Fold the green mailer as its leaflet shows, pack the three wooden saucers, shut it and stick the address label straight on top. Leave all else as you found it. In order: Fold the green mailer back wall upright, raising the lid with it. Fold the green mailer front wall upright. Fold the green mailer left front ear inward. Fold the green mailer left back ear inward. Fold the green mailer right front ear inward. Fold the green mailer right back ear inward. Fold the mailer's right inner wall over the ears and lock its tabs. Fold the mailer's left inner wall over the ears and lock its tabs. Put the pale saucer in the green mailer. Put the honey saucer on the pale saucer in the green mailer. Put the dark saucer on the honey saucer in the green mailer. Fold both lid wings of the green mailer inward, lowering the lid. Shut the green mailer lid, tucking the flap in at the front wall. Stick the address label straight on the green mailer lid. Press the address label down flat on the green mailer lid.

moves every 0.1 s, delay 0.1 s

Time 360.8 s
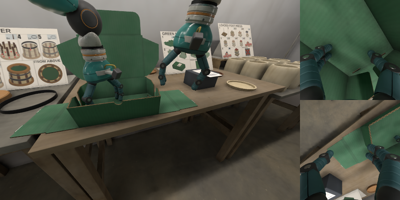C531 R526531329487599505402486515079t500451645i512548647m488546646e605478306 L465550328500600500450500413088t500553646i512450647m488446647e425449282 E485531

R512510522497486498500t500508493i500495497m500495494
R512515520498487499500t500505496i500495495m500495494 Lt500496500
R513520518500487500500t500505493i500495493m500495493 Lm500502500
R513523517501488500500t500504493i500496493m500496493 Li500500501
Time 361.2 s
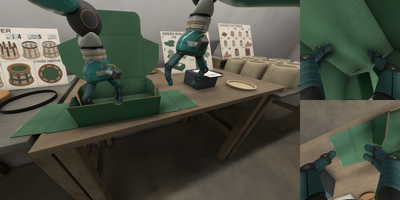C531 R531534337489599498401489497066t500458642i512542645m488540642e604479307 L465550328500600501450501413087t500553645i512450647m488448647e425449282 E485531

R513525517501489500500t500504494i500496493m500496493
R512525517501489500500t500503496i500496493m500497495
R509518512501492500500i500496494
R504508505t500501498
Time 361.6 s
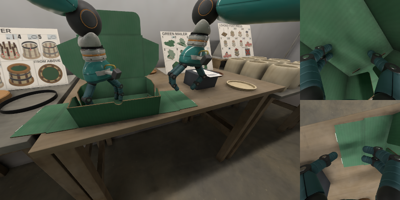C531 R536543344490599497403489479055t500463635i512536637m488534633e605482306 L465550328500600501450501413086t500552645i512449647m488449646e425449282 E485531

R500502501501499500500t500502497 Lt500496501
Rt500503500i500499499m500498499
Rt500499502i500500499m500501500
R500504502t500501499m500501500
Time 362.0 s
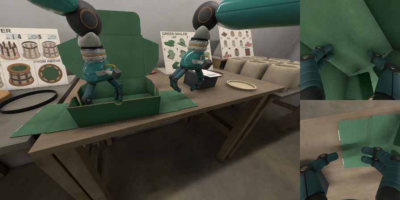C531 R538546346490599497404489474051t500465632i512533632m488532631e605483305 L465550328500600501450501413086t500552645i512449647m488449646e425449282 E485531

R499510502m500501500
R498514501500501500500 Lm500500501
R498514501 Lm500500501
R499512501 Lt500495500m500499500
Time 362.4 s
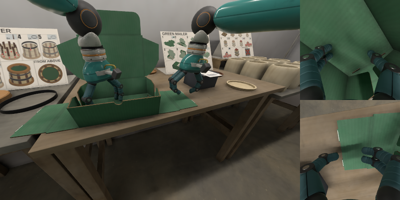C531 R537550346490599498404490474049t500466631i512532631m488533631e604485305 L465550328500600501450501413086t500552646i512449647m488449647e425449282 E485531

R499510501 Lm500499500
R499509501 Lm500500499
R499508501 Li500501500
R499506501 Lt500496501
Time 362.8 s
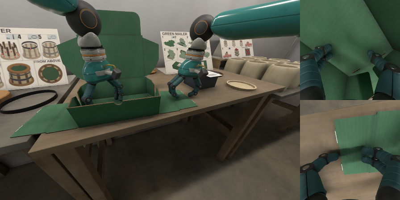C531 R537553346490599498404490475049t500467631i512532631m488533631e604487305 L465550328500600501450501413086t500552645i512449647m488449647e425449282 E485531

hold
Li500501500m500500501
R500502501499500500500
Li500501501
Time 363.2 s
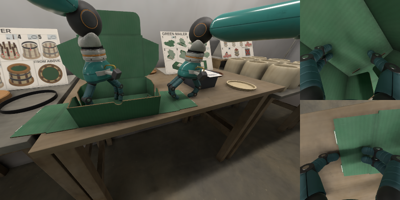C531 R537555347490599498404490475049t500467630i512532631m488533631e603487305 L465550328500600500451500413086t500552645i512449646m488450646e425449282 E485531

hold
R497502500t500499501
R494502499
R492503499t500499501
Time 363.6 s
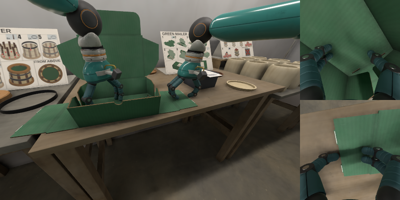C531 R537555347490599498404490475049t500467630i512532631m488533631e603487306 L465550328500600501450501413085t500552645i512449646m488450646e425449282 E485531

R492503499
R493498499500500499500
R494492499501500496500t500502501
R494488499502500494500t500504500 Lm500499501
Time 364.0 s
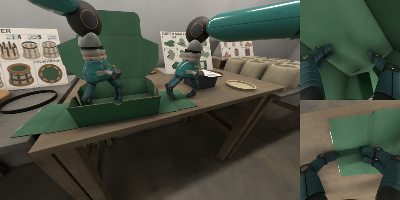C531 R535555346491600498404491475052t500463630i512532631m488533631e601488306 L465550328500600501451501413085t500552645i512449646m488450647e425449282 E485531

R493485499502500492500t500505499 Lm500499500
R490485499502500490500t500506498
R487484498502500489500t500508497
R485485497502500489500e476490513
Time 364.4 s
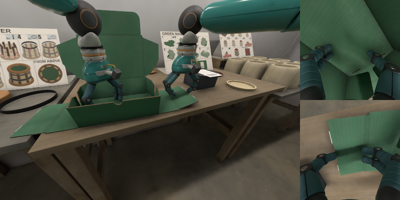C531 R533549346504600501403504475054t500461632i512532631m488533631e596485310 L465550328500600501450501413085t500552645i512449647m488450647e425449282 E485531

R483486496503499489500t500510496
R482489496502499490500t500511496
R485492498502500491500t500505498 Lm500498501
R491495499t500498501 Lt500496501
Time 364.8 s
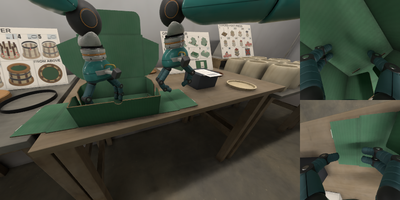C531 R527542344519598505405520475046t500469629i512532631m488533631e586481314 L465550328500600501450501413085t500552645i512449646m488450646e425449282 E485531

R497498500500500498500t500496502
R500500501500500499500
Rt500498501
Lm500498500
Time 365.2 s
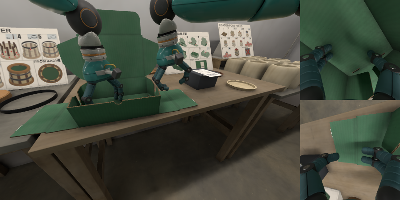C531 R525541344524597506406525475048t500468630i512532631m488533631e582481316 L465550328500600501450501413085t500552646i512449647m488449647e425449282 E485531

hold
hold
R505502502498500505500
R512504504497500512500
R517505505496500515500
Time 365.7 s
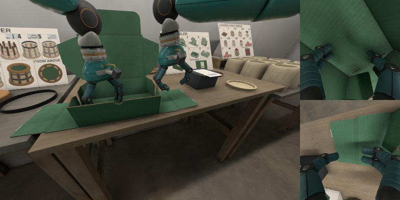C531 R526541344522597506406522475049t500467630i512532631m488533631e584481315 L465550328500600501450501413085t500552646i512449647m488449647e425449282 E485531

R517504505496500516500
R516505505496500516500
R516508505496500514500
R515515505498500509500 Lt500497500
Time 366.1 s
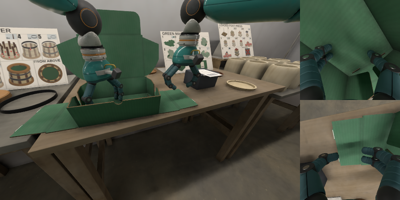C531 R533543346496600499403496475049t500467630i512532631m488533631e599482309 L465550328500600501450500413085t500552646i512449647m488450647e425449282 E485531

R512522505499500504500
R508519503
hold
hold
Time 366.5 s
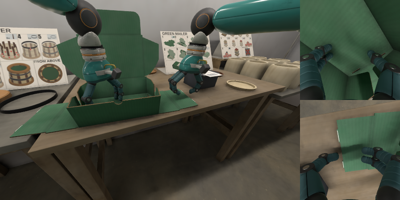C531 R538550347490599497404490475049t500467630i512532631m488533631e604485306 L465550328500600501450501413085t500552645i512449647m488450647e425448282 E485531

hold
Lm500497500
Lt500497501
R499505501
R498510501500500501500
R497512501
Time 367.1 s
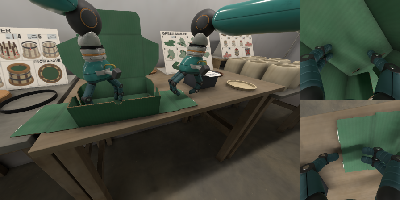C531 R537551347490599498404490475049t500467630i512532631m488533631e604485306 L465550328500600501451501413085t500552646i512449647m488450647e425449282 E485531

R497511501
R495507500
R493503499
R491501499
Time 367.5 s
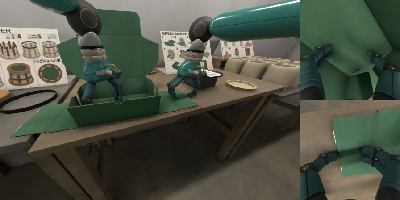C531 R536554346490599498404489475049t500466630i512532631m488533631e603487306 L465550328500600501451501413085t500552646i512449647m488450647e425449282 E485531

R491501499
R492499499500500499500
R493496499500500498500
R494493499500500497500t500506499
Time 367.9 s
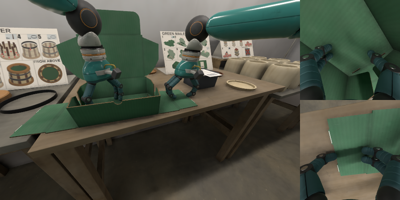C531 R534554346491600498404491475054t500462631i512532631m488533631e601487306 L465550328500600501451501413086t500552646i512449647m488450647e424449282 E485531

R494492499501500495500
R494492499501500494500t500509498
R493492499501500495500t500509497
R493494499501500496500t500510496
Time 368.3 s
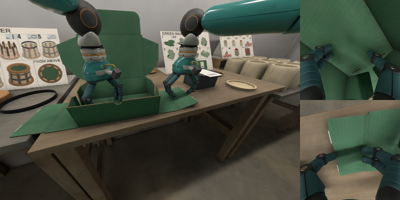C531 R533550346499600500403499476054t500462632i512532631m488533631e598486308 L465550328500600501450501413086t500552646i512449647m488450647e424449282 E485531

Rt500511496 Lm500496499
Rt500511496
Rt500511496 Lm500496500
Rt500512496 Lm500501500
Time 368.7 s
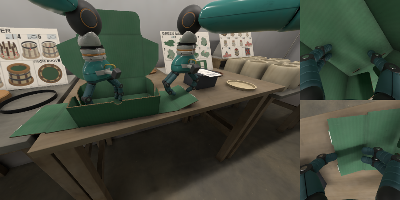C531 R533549346502600501403502476053t500463631i512532631m488533631e597485309 L465550328500600501450500413087t500552646i512450646m488447646e424449282 E485531

R492497499500499499500 Lm500503500
R490493498501499496500t500513496 Lm500503500
R487489497501499493500 Lt500496500
R485489497502500491500t500513497
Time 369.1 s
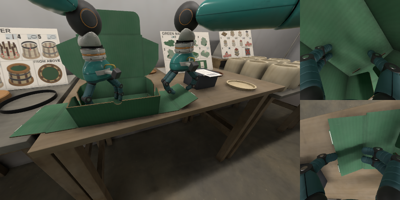C531 R532547346506600502403506475052t500464630i512532631m488533631e595484310 L465550328500600501451500413086t500553646i512450646m488448646e424449282 E485531

R483491496502500491500
R483493496501499492500t500512497 Li500500501
R484496497501499494500
R487499498501500495500t500510498
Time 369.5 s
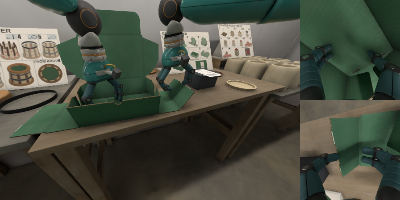C531 R528542344520598505405521476048t500468629i512532631m488533631e587482314 L465550328500600501450501413086t500552645i512449646m488449646e424449282 E485531

R491501499t500509499 Lt500496501
R494503500t500507500
Rt500505501
Rt500503502
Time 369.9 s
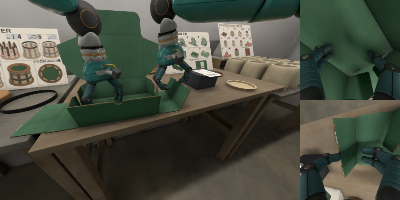C531 R526540344524597506406525476044t500472628i512532631m488533631e582481315 L465550328500600501450500413086t500552645i512449646m488449646e424449282 E485531

Rt500502502
Rt500502502
Rt500502502
Li500501501
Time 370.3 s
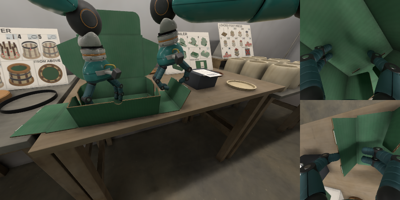C531 R526540344524597506406525476047t500469630i512532631m488533631e582481315 L465550328500600501450500413086t500552645i512449646m488449646e424449282 E485531

Rt500502501
R497505500
hold
Rt500503500
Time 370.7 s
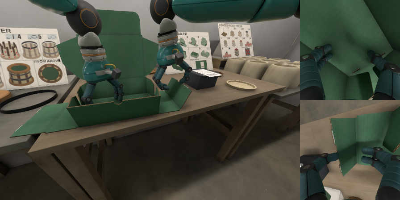C531 R526541344524597506406525476049t500467631i512532631m488533631e582481315 L465550328500600501450500413086t500552645i512449646m488449646e424449282 E485531

R503505502499499504500t500502499i500499500m500499500e509498498
R515506504497499510500
R525507507495500516500
R528507508495500518500t500504499i500497499m500497499 Li500501501
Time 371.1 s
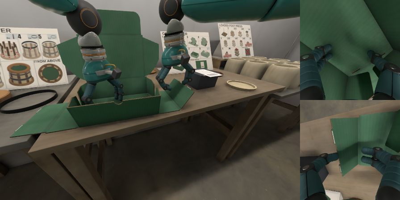C531 R530542345515599504404516475048t500467630i512532631m488532631e587481314 L465550328500600500450500413086t500552645i512449646m488449646e425449282 E485531

R524508507496500518500i500497499m500497499
R518514505496500518500t500503499i500496499m500496499
R512518504496500516500t500499500i500501500m500501500
R504519502496500514500i500501500m500501500
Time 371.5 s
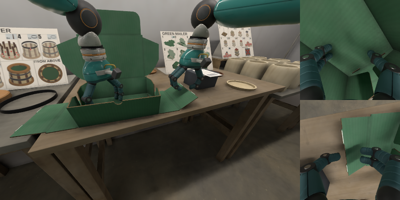C531 R538546347489599497404489475042t500471629i512529630m488529630e604482306 L465550328500600501450501413086t500552646i512449647m488449646e425449282 E485531

R494515500497500511500
R483509497
R478499495t500501500i500499500m500499500
R479486495500500499500t500501500
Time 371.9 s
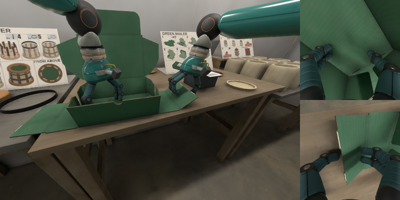C531 R534551346476597494406476476044t500469630i512530630m488530630e607487303 L465550328500600501450501413086t500552646i512449647m488449646e424449282 E485531

R481477496501500497500
R478473496501500494500
R475473495501500493500t500501500 Lt500495501
R473473494501500495500m500499500
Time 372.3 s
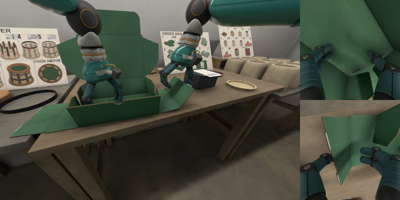C531 R525541344482598495405482475043t500469630i512529630m488529630e601484308 L465550328500600501450501413086t500552646i512449647m488449646e424449282 E485531

R471475494501500497500
R470478494t500502499e475489512
R468481493
R466484493
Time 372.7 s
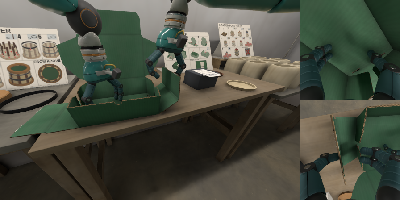C531 R513531341486599497404486475043t500469630i512529630m488529630e591480313 L465550328500600500451500413086t500552646i512449647m488449646e425449282 E485531

R479488496
R508493503500500501500 Lt500496500
R532496509500500503500
R541497511500500503500
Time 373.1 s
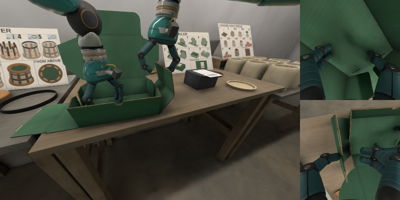C531 R508526339486599497404485475042t500470629i512529630m488529630e586478315 L465550328500600500450500413086t500552646i512449647m488449646e425449282 E485531

R541497511500500503500t500502500
R541498510500500503500
R542501510500499505500t500499500m500501500
R543506509500499507500
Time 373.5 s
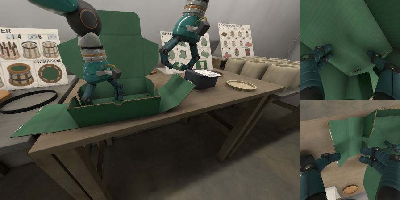C531 R528524344480598497405480475040t500472629i512529630m488529630e601476309 L465550328500600501450501413086t500552645i512449647m488449646e425449282 E485531

R542511508500500509500
R538515507500500509500e532497475
R530521506500499509500
R517529503500499507500
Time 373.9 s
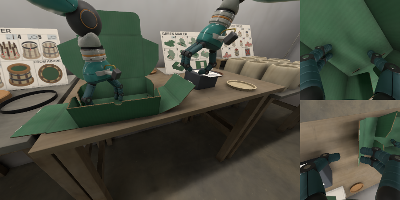C531 R543528347469595497408469475043t500470629i512529630m488529630e616475299 L465550328500600501450501413086t500552645i512449647m488449646e425449282 E485531

R508536500500500506500
R504538499500500505500
R498529498500500504500
R484509496500500503500
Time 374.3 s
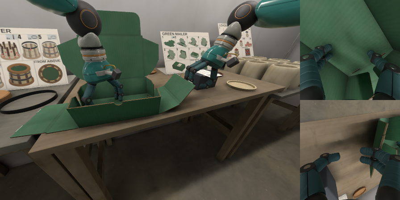C531 R548543347459591497412460474043t500470629i512529630m488529630e621481294 L465550328500600501450501413086t500552645i512449647m488449646e425449282 E485531

R473490494500500503500 Lt500495501i500501501
R470481494500500503500
R471479494499500503500
R472479494499499503500i500500501
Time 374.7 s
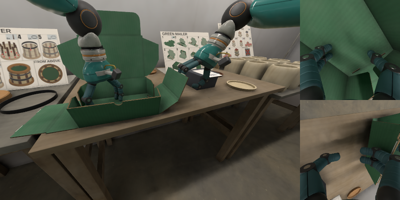C531 R537539344455589497414456474043t500470629i512529630m488529630e619483295 L465550328500600501451501413086t500552645i512449647m488449646e425449282 E485531

R471481494499499503500e490497510
R468488493499500503500e488500511
R466493493499500503500
R465496492499500502500i500501500
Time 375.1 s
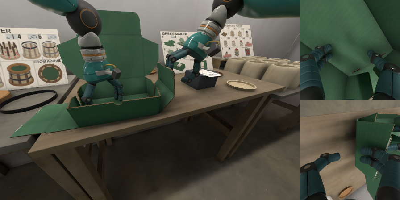C531 R524532341451587496416452474042t500470629i512528631m488529630e614482299 L465550328500600501450501413086t500552646i512449647m488449646e425449282 E485531

R465499493499501504500
R466506493499503507500i500502500
R469514493499504508500
R472519493500505506500
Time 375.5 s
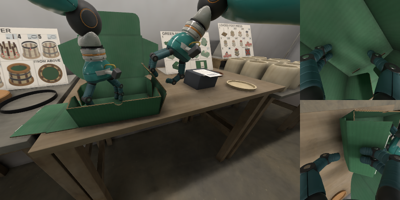C531 R510532337445583496420445477043t500470629i512529630m488529630e607487303 L465550328500600501451501413086t500552646i512449647m488449646e425449282 E485531

R479518495501504503500
R490511498
hold
R500503501i500502502
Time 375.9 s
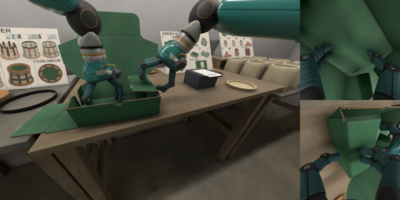C531 R502537335441581498421442480042t500470629i512529629m488529630e604492303 L465550328500600501451501413086t500552646i512449647m488449646e425449282 E485531

R500503501500500500500
hold
Ri500502503
hold
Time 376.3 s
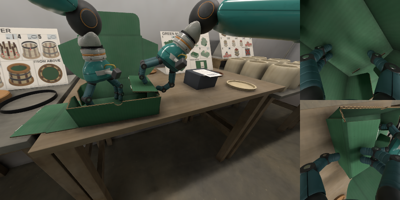C531 R502537335440580498422441480043t500470629i512529629m488529630e604492303 L465550328500600501450501413086t500552646i512449647m488449646e424449282 E485531

R501505501i500502503
R502511502502501499500
R505514503
R510510503501501499500
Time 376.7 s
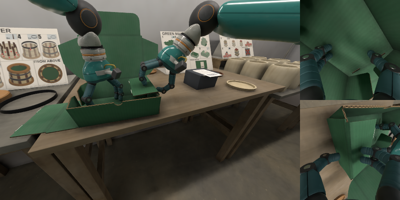C531 R503539335440580500422442479044t500470629i512531631m488529630e605493303 L465550328500600501450501413086t500552646i512449647m488449646e425449282 E485531

R510506503i500498501 L499504499t500496501i500502501
R505505502i500495500 L499490499
R501505502i500493499m500498500 L499475499500502500500
Ri500491499m500497500 L499465499501503499500t500501500i500501500
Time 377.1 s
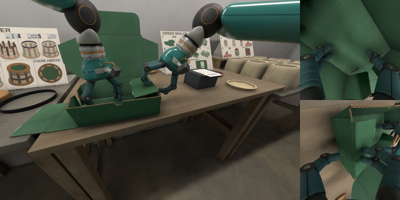C531 R505539335440580500422441480047t500470629i512536632m488531630e607493301 L465547328500600500450500413082t500548646i512450647m488449646e424448281 E485531

Rm500497500 L498469497502505498500t500503499i500499499e489479490
Ri500491498m500497500 L497476496504510496500e484482488
R502505501i500490498 L496481495505513493500t500503499i500498499e478487486
L496484493506514492500
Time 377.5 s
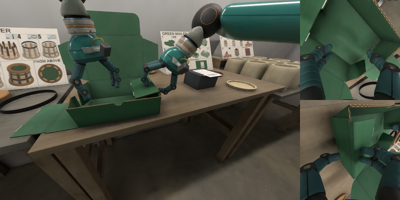C531 R504539336440580501422441480044t500470629i512533632m488529630e606493301 L464535326505600505441507420084t500551646i512450647m488449646e419439277 E485531

Ri500490498 L496482494507515492500
Ri500490498 L496483493506515492500
Ri500490498m500500501 L495485493505514492500t500501500i500499500m500499500
Ri500490498 L494487494504512491500
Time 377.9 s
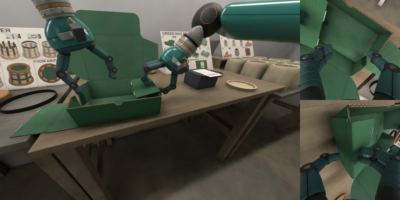C531 R504539336440580501422441480043t500470629i512531631m488528630e606493301 L463528324517598511428520433086t500552645i512449646m488449646e407436269 E485531

Rm500501501 L494489495503508490500t500502500
Rm500501500 L493492495501505490500t500501500
L492494496498501489500t500502500i500499500m500499500
Ri500491499 L491497497496498489500t500501500
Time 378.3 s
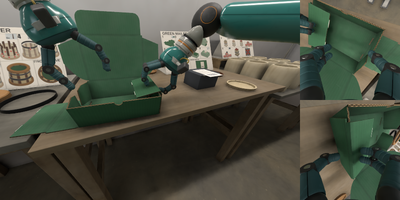C531 R504539336440580501422441480042t500470629i512529630m488529631e606493301 L460522321534593513424535445088t500553645i512448646m488448646e397438262 E485531

L489500498494495488500t500502500i500498500m500498500
L488502498492492488500t500501500
L488503497491491487500t500502500i500498500m500498500
Ri500493500 L489503498491490487500t500501500
